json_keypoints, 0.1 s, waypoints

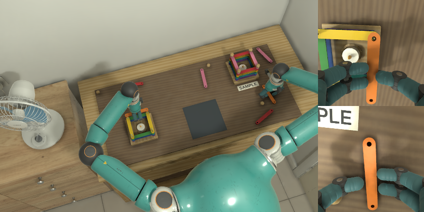R 366 -488 15, 0 0 -100, -4 -100 0, 18, tips 0 -19 129, 12 16 130, -12 17 130. L 541 152 115, 0 0 -100, 98 -20 0, 9, tips 0 15 129, 12 -11 131, -12 -11 131. Base. Camera -129 252 1585, 40 -13 -91, -44 -90 -7
{"right": {"points": [365.5, -487.7, 134.9, 366.7, -468.7, 14.9, 365.2, -506.9, 15.0], "thumb": [0.0, -18.6, 129.1], "index": [11.5, 16.1, 130.4], "middle": [-11.5, 17.2, 130.3]}, "left": {"points": [540.7, 152.2, 235.1, 555.0, 149.2, 115.1, 526.6, 154.8, 115.0], "thumb": [0.0, 15.0, 129.5], "index": [11.5, -11.3, 130.9], "middle": [-11.5, -10.9, 130.7]}, "base": [0.0, 0.0, 0.000]}

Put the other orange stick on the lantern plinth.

{"right": {"points": [365.4, -487.7, 135.3, 366.6, -473.0, 15.3, 365.4, -502.5, 15.3], "thumb": [0.0, -14.9, 129.3], "index": [11.5, 9.8, 130.4], "middle": [-11.5, 11.3, 130.3]}, "left": {"points": [539.6, 151.3, 209.3, 549.9, 149.9, 89.3, 530.3, 153.8, 89.3], "thumb": [0.0, 12.9, 128.2], "index": [11.5, -9.3, 129.6], "middle": [-11.5, -9.4, 129.8]}, "base": [0.0, 0.2, 0.000]}
